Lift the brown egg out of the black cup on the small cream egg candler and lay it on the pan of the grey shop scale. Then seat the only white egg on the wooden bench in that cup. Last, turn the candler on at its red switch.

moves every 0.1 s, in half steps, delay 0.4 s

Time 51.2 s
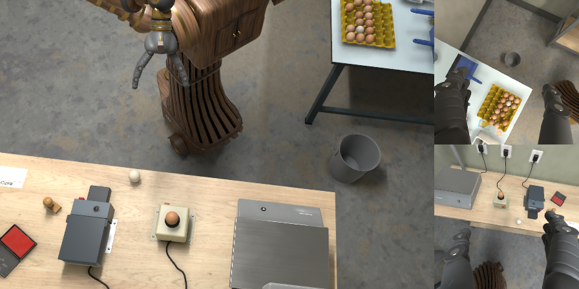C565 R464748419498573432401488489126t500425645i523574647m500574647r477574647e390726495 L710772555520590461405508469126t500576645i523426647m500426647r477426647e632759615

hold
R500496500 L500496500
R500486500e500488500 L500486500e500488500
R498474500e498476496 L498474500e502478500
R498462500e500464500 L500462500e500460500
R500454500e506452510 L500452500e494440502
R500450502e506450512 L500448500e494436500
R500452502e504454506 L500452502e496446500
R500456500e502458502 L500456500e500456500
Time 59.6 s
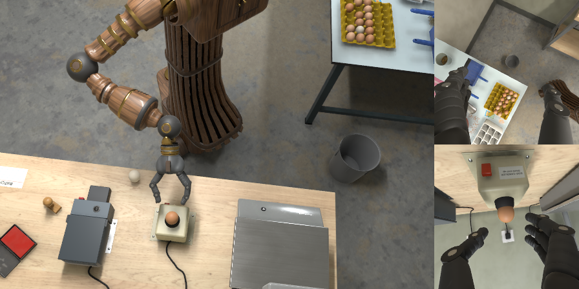C565 R472816353504555417600492500066t500457645i523541647m500541647r477541647e398773447 L710732555520590461405508469126t500576645i523426647m500426647r477426647e632719615

R498510488t500512499i500494500m500494500r500494500
R500522476t500504500i500496500m500496500r500496500
R500534464498500500500t500512498i500493499m500493499r500493499
R502538462t500499500i500499500m500499500r500499500
R502534464
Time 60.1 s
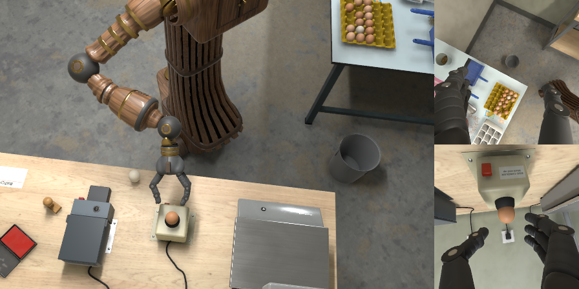C565 R472817352504555417600493500064t500459645i523540647m500540647r477540647e398774447 L710732555520590461405508469126t500576645i523426647m500426647r477426647e632719615

R502528472
R502520482
R502510492
hold
hold
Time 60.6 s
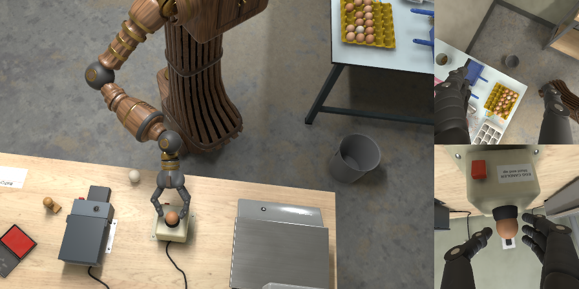C565 R472826343504554416600493500053t500465644i523535646m500535646r477535646e408790451 L710732555520590461405508469126t500576645i523426647m500426647r477426647e632719615

hold
hold
R498498500
hold
R498498500
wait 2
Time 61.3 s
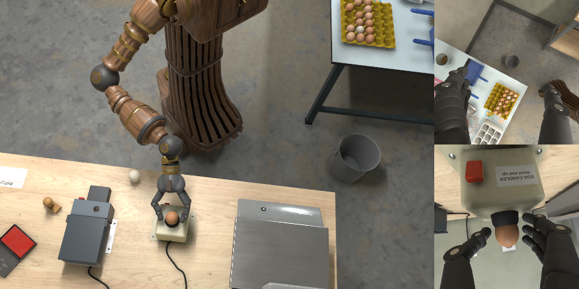C565 R473828341504554416600493500055t500463645i523536647m500536647r477536647e411794452 L710732555520590461405508469126t500576645i523426647m500426647r477426647e632719615

Rt500501500i500498500m500498500r500498500
Rt500510500i500490500m500490500r500490500
Rt500512500i500488500m500488500r500488500
Rt500512500i500488500m500488500r500488500
Rt500501500i500499500m500499500r500499500
Rt500503499i500499499m500498499r500499499
Rt500506498i500499499m500496498r500498499
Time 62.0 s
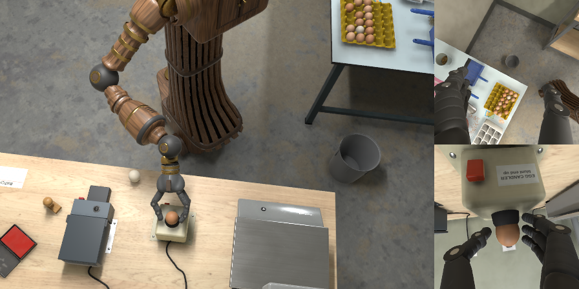C565 R472828341504554416600493500051t500465645i523534647m500534647r477534647e411793452 L710732555520590461405508469126t500576645i523426647m500426647r477426647e632719615

Rt500508498i500497499r500496499
R500498500t500508498i500497499m500494499
R500492500r500496499
R500486500i500497500
R500474500m500493499
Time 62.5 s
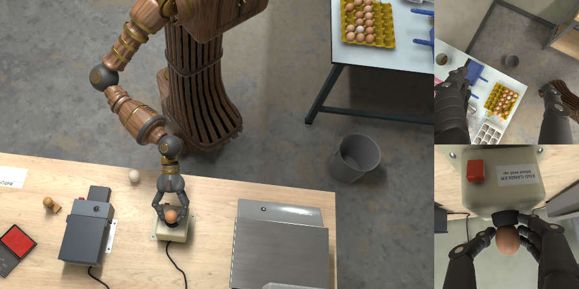C565 R472828341504554416600493500037t500472645i523525646m500527646r477525646e411793452 L710732555520590461405508469126t500576645i523426647m500426647r477426647e632719615

R500462502
R498462500
R498474500
R500486500
hold
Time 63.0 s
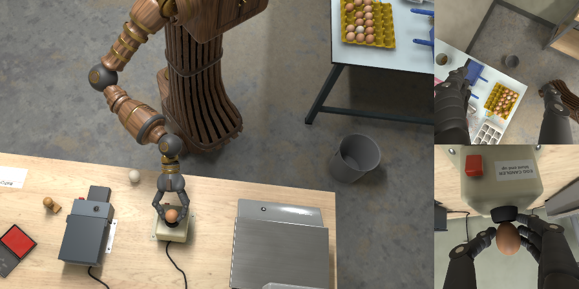C565 R473825341504554416600493500036t500473644i523525646m500527647r477525646e410791451 L710732555520590461405508469126t500576645i523426647m500426647r477426647e632719615

hold
hold
R510496498504502496500
R526494494506508492500
R544492490512514484500
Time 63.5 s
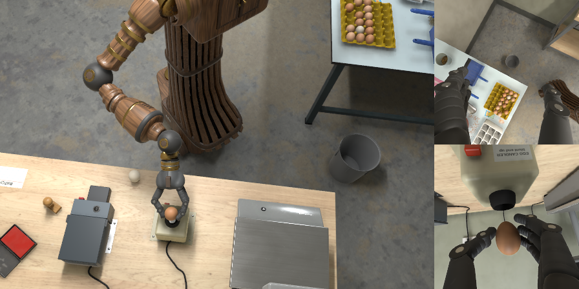C565 R472819341504554416600493500036t500473644i523521646m500527647r477525646e407787448 L710732555520590461405508469126t500576645i523426647m500426647r477426647e632719615

R560490488516518478500
R566486486518518476500
R564486486520520476500
R556488488520520474500
R550488490520520474500
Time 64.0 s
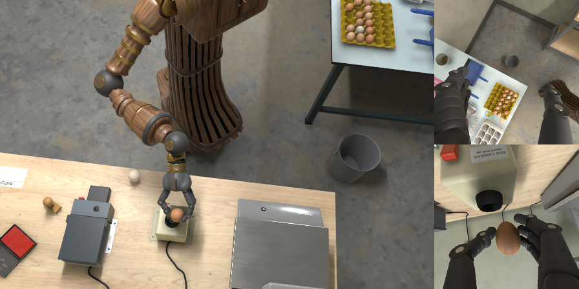C565 R479818339503560420598484492036t500473644i523521646m500527647r477525646e415794447 L710732555520590461405508469126t500576645i523426647m500426647r477426647e632719615

R546486490518520474500 L498498502
R548488488518520474500 L500498502
R548490488520520476500
R544490488520520476500
R542488490520520474500
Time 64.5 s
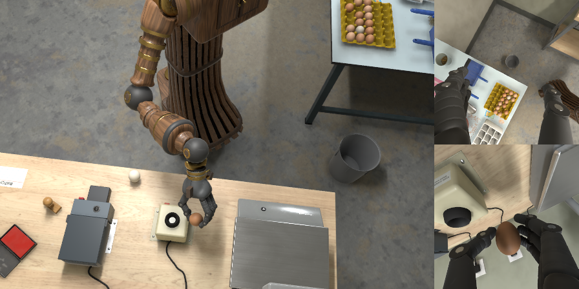C565 R495815336505573431589465469036t500473644i523521646m500527647r477525646e440803439 L710732555520590461405508469126t500576645i523426647m500426647r477426647e633720615

R538490490520520474500
R536490490520520474500
R538492490520520474500
R540492490518520474500
R542492490518520476500
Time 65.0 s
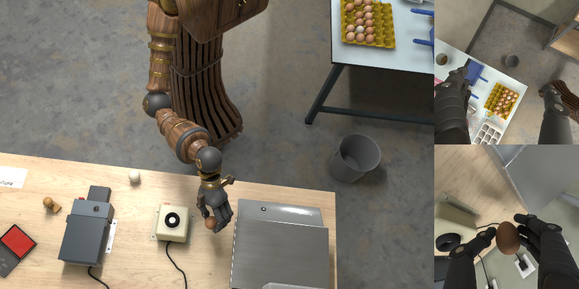C565 R508813333511583445571454446036t500473644i523521646m500527647r477525646e456800431 L710732555520590461405508469126t500576645i523426647m500426647r477426647e632719615

R544494490520518476500
R546494488520518474500
R546494488520520474500
R548496488520520474500
R552498490518520474500
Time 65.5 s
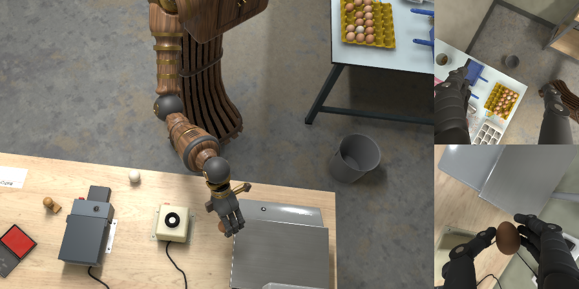C565 R519811330522588458547452426036t500473644i523521646m500527647r477525646e467794425 L710732555520590461405508469126t500576645i523426647m500426647r477426647e632719615

R556500490518520476500
R558508486520520476500 L500498500
R560516482520520474500 L500500498
R560532484520520474500 L502500496
R554542486518520476500 L500500498
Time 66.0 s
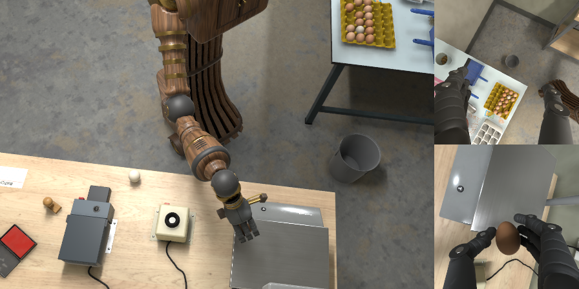C565 R534811328537588469521460411036t500473644i523521646m500527647r477525646e476787420 L710732555520590461405508469126t500576645i523426647m500426647r477426647e632719615

R534546494514516480500
R510542502510512486500
R502532504 L494496508
R504520500
R508510498500500500500 L502502502
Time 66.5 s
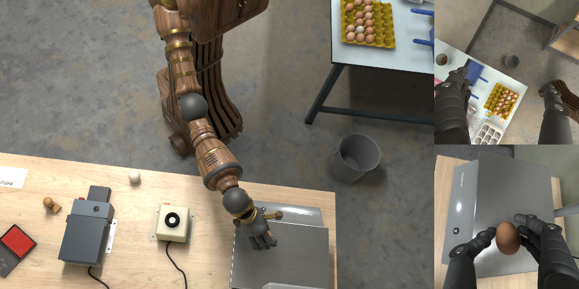C565 R549817323550583477498474403036t500473644i523521646m500527647r477525646e487778416 L711732554520590461405508469126t500576645i523426647m500426647r477426647e632718615

hold
hold
R498500502t500507499m500492498r500496500 L498498502
hold
hold
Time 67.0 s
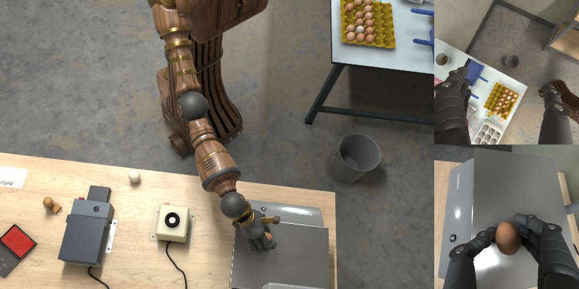C565 R551825324554581478491479403036t500473644i523521646m500527647r477525646e488777416 L710732555520590461405508469126t500576645i523426647m500426647r477426647e633720615

R496500500
hold
Rt500504499m500496499r500498500
Rt500499500m500500501r500501500 L496496504
R498500502t500498500i500502500m500501500r500502500 L498496502
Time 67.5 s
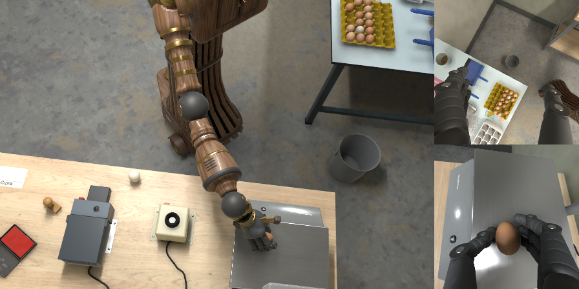C565 R551825324554581478491479403035t500473645i523521646m500526647r477524647e488777416 L710732555520590461405508469126t500576645i523426647m500426647r477426647e633720615

R498500498t500497500i500503500m500503500r500503500 L500500494
Rt500496500i500505500m500504499r500504500
Rt500493500i500510500m500507500r500508500
Ri500509501m500505500
Rt500495500i500507501m500503500
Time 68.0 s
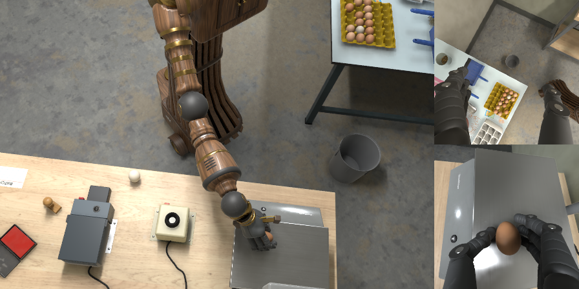C565 R551825324554581478491479403038t500472645i523522646m500528647r477526647e488778416 L710732556520590461405508469126t500576645i523426647m500426647r477426647e632719616

Ri500504500
Ri500502500 L498498504
L498498504
R502500500
R502500500 L502500502
